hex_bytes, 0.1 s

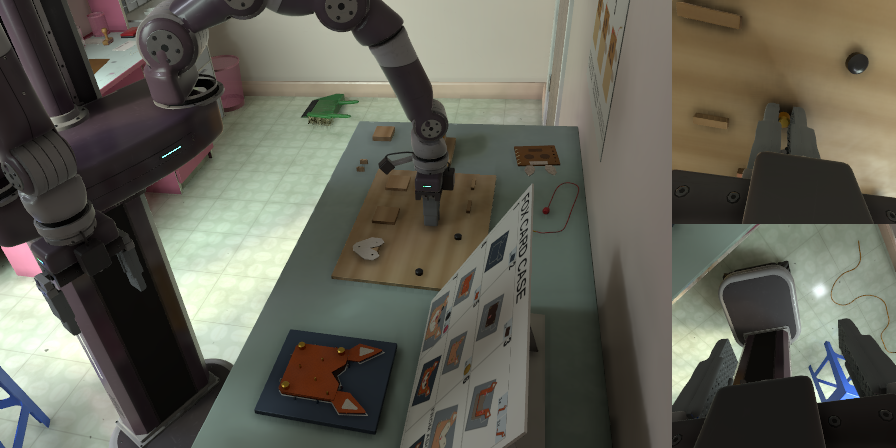R -381 525 590, 0 100 0, -66 0 -76, 94. L 121 723 991, 1 100 0, -27 0 -96, 11. Base. Camera 746, -6 59 81, 99 11 0

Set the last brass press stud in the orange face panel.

8008008008008008000007FE8097C7800800800FFF800800800
